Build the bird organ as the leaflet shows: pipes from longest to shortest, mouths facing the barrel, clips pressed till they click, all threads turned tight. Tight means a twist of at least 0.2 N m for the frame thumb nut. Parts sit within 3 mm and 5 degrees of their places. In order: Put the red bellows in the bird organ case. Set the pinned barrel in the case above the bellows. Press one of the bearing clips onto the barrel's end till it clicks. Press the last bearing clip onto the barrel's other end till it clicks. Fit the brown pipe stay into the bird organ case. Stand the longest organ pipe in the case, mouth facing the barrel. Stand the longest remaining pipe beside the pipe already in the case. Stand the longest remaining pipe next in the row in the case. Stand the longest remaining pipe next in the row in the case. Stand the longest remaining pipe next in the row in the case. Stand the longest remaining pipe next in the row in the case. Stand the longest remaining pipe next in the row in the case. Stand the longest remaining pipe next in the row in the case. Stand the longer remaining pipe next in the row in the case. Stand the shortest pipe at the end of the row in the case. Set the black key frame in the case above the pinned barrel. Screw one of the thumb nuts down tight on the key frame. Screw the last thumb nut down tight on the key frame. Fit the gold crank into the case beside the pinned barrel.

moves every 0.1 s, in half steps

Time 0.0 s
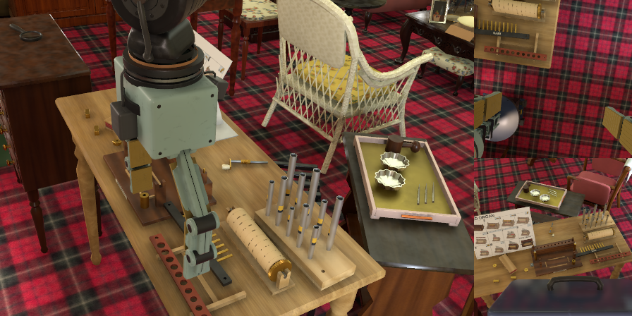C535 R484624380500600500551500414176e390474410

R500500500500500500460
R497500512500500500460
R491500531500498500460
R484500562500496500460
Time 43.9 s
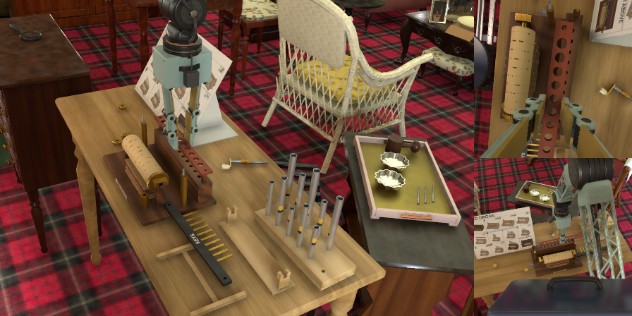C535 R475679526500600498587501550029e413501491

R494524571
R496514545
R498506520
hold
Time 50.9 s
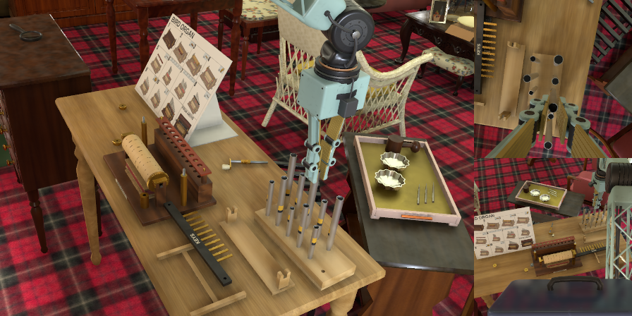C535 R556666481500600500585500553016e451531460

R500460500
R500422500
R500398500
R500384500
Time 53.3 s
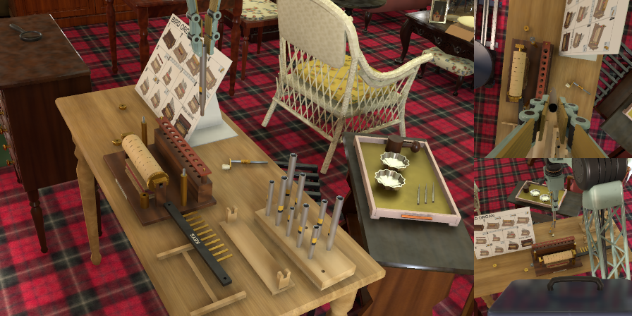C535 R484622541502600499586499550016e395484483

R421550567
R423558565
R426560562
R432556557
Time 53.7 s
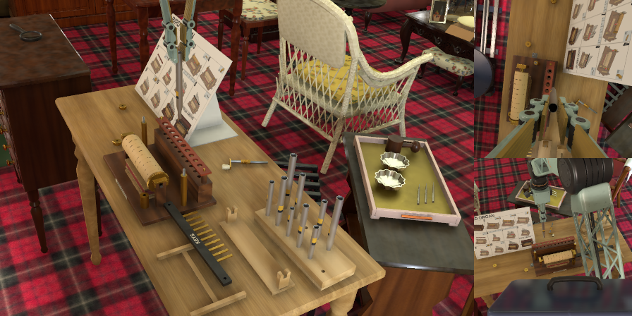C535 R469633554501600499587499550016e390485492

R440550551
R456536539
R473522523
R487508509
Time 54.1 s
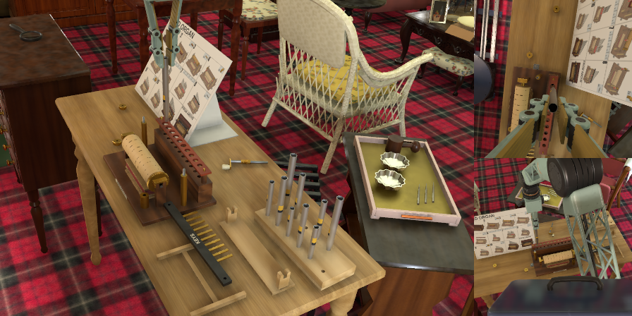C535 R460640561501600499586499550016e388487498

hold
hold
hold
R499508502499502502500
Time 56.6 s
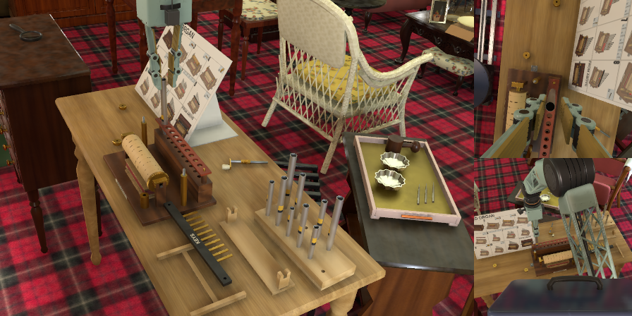C535 R460655562500600500587500549029e394493503

R503442497
R508414494
R523414484500496500500
R545440467500490500500
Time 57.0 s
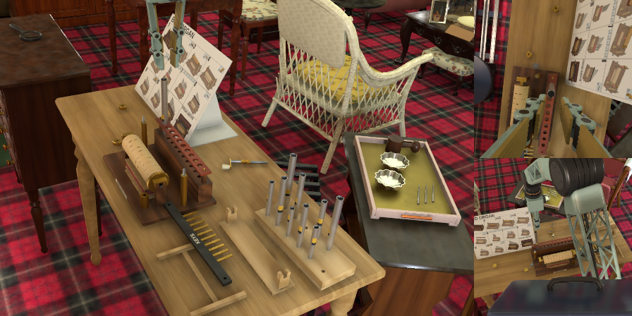C535 R463639559501600500586499551029e390487497

R566482450498484501500
R582510440498480501500
R590526434500478500500
R593532431500478500500
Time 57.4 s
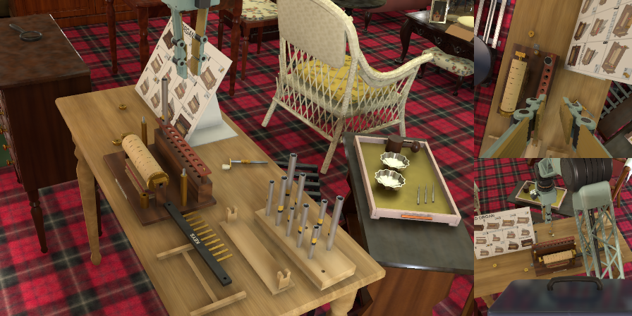C535 R480641547499600500578501563029e398490492

R593530431501478498500
R592528433499478498500
R593528431499478496500
R593530431499478496500
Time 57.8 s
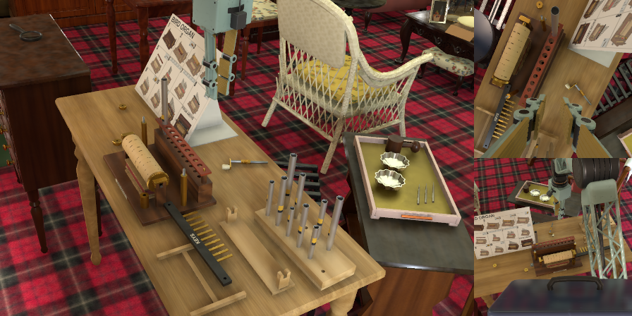C535 R499646533499600501567500574029e411497486

R591528430499478496500
R590528432499478498500
R590530432499478498500
R593530431499478496500
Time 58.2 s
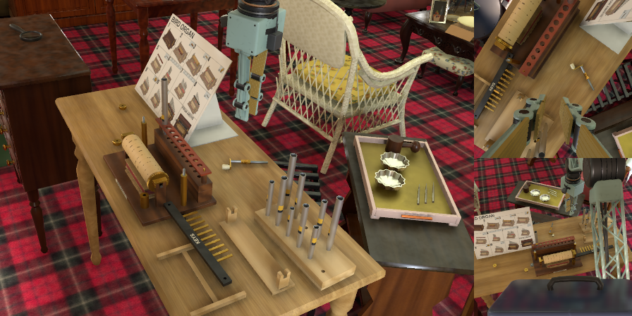C535 R518652518498600500554501584029e424505480

R593530431499480496500
R592528433499480496500
R587530435499480496500
R580526440499480496500
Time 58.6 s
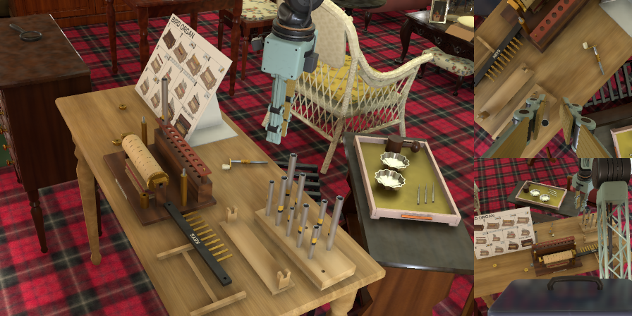C535 R536658505498600501541500591029e437516473

R566520450499484496500
R547516468499490496500
R526508482499494496500
R510502495
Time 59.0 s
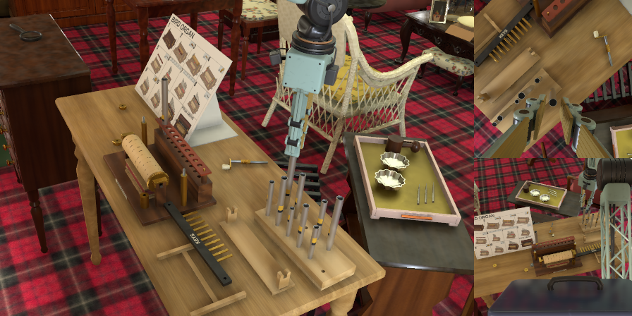C535 R545660498499600501534499594029e444523469

hold
hold
hold
R500510500
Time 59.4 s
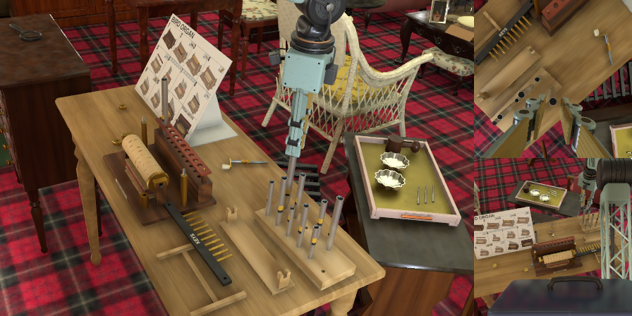C535 R545660498500600500534499594029e443522469

R500520500
R500532500
R498536501
R499532502
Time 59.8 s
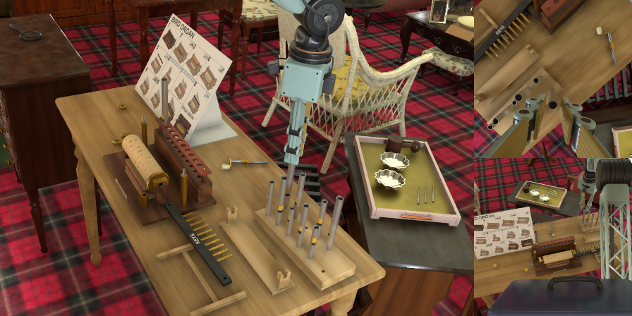C535 R544667499500600500534500594029e445525470

R500522500498500499483
R500510500
R500506500
hold
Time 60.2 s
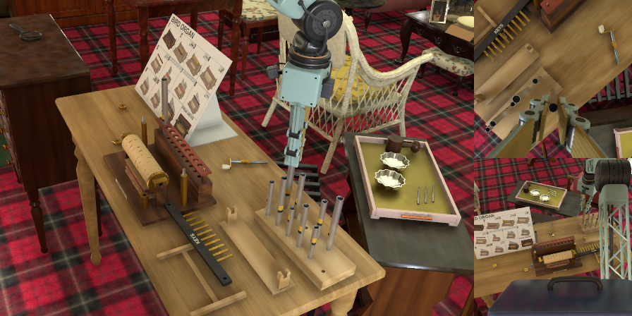C535 R545669499500600500534500594016e446526471

hold
hold
R500486500
R500462500
R497426503
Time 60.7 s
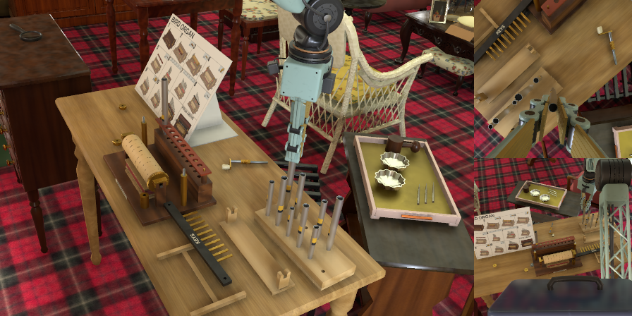C535 R544664499501600500534500594016e445525470

R490404505
R472410519499506502500
R453430532499510502500
R432458549499516502500
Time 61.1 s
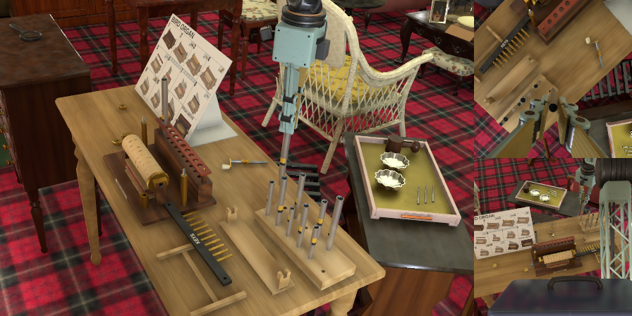C535 R538647503501600500539500592016e436514471

R417474559499522502500
R409484563499524502500
R409486565501524504500
R409486563501522504500
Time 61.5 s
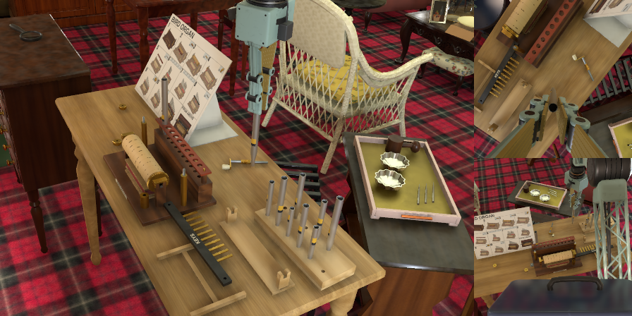C535 R519644517502600500554499584016e424503477

R409488565501522504500
R409488565501522502500
R409486565501522502500
R409486565501522502500
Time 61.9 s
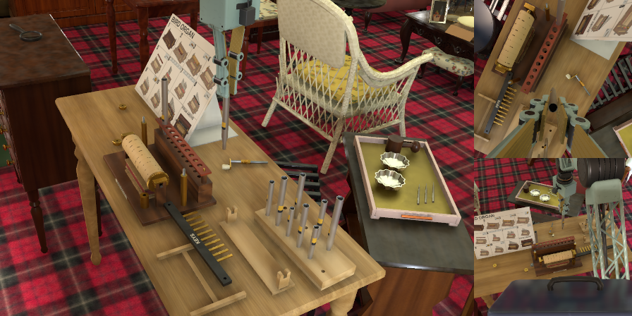C535 R500641530502600500567499574016e412495483

R409486565501522504500
R409488565501522504500
R411488564501522504500
R414494561501522504500
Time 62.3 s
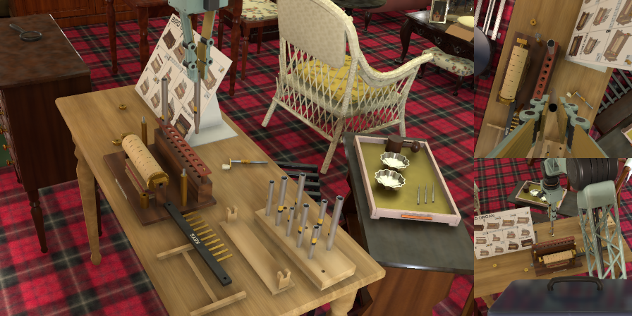C535 R481639543502600499578499563016e400489488

R419502558501522502500
R424512553501520502500
R432520549501516502500
R450520538501510504500
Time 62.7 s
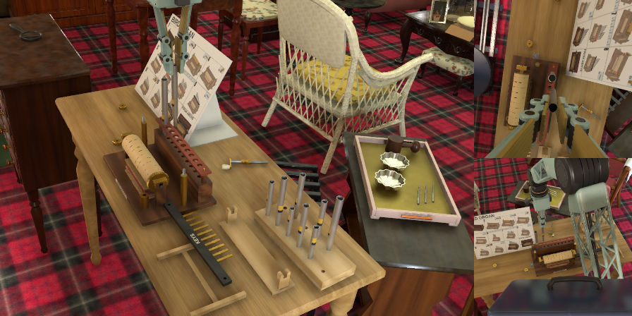C535 R466641554501600499586499552016e392487494

R469514522501506502500
R487508509503504503500
hold
hold
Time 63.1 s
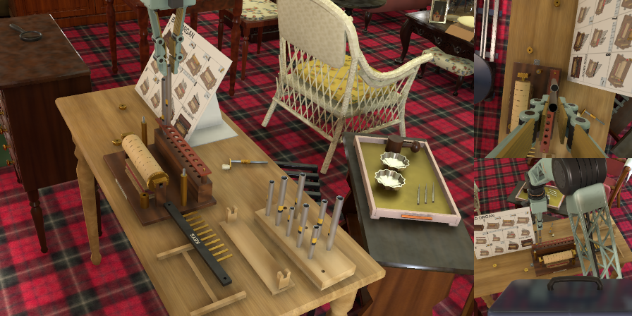C535 R463643556500600500587500550016e391487496

hold
R499508502498498499500
R498518501
R498528501
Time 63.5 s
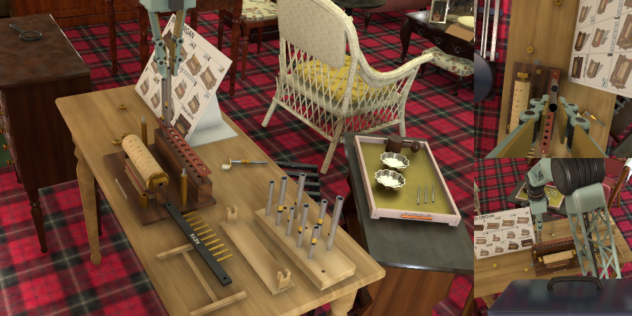C535 R463645556500600499586500550016e392488497

R500532500500498500500
R500534500
R500532500
R500526500
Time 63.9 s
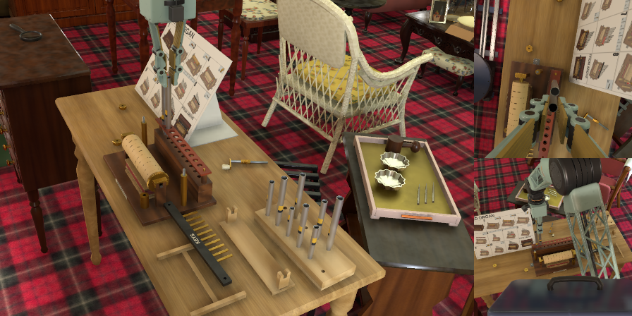C535 R463652556500600499586500551016e394491499

R500522500
R500522500
R500522500
R500520500
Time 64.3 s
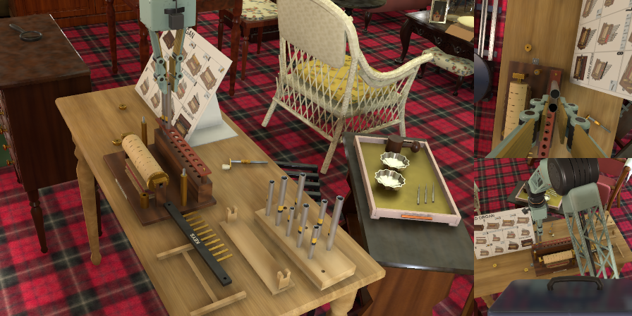C535 R463657556500600499586500551016e396493500

R500516500
R500510500
hold
hold
R500502500500500500512
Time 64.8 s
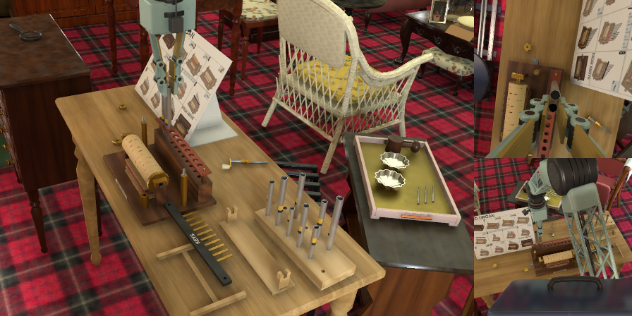C535 R463658556500600499586500551016e397493501

hold
hold
hold
hold
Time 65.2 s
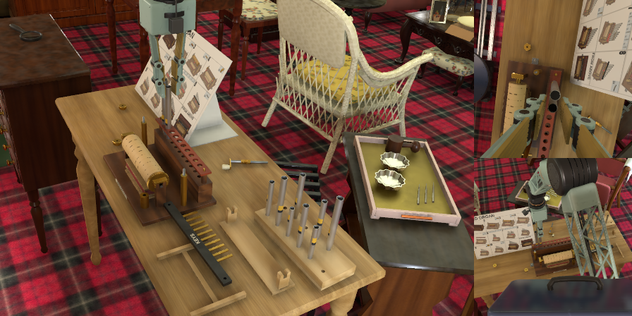C535 R463659556500600499586500551028e397494501

hold
R500490500
R500472500
R502442499
